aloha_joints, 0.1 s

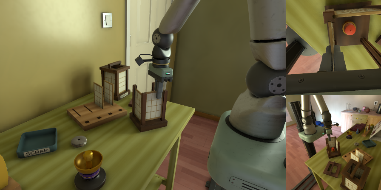R joints -20 13 -25 135 10 33 -66, 385 -16 152, 0 0 -100, 81 -59 0, 3. Torso joints 524. Base. Camera 122 605 442, 43 -81 -40, -87 -49 4
[-0.355, 0.234, -0.435, 2.354, 0.179, 0.581, -1.157, 0.03, 0.524, 0.000, 0.000, 0.000]

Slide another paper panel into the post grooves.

[-0.337, 0.264, -0.418, 2.364, 0.208, 0.542, -1.185, 0.00, 0.524, 0.000, 0.000, 0.000]
